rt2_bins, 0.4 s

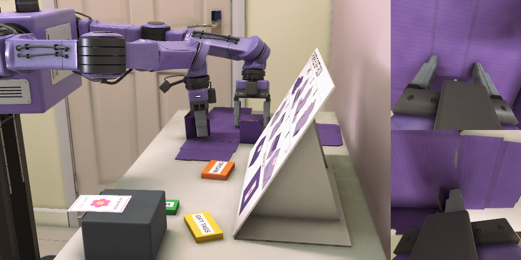R 517 -71 809, 8 -4 -100, 7 -100 4, 0. L 655 48 798, -5 -30 -95, -99 16 0, 74. Base. Camera 591 -1302 1198, -7 95 -30, 100 7 -3

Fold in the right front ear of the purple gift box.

0 119 151 128 132 142 90 255 128 128 128 128 128 128 54 128 128 128
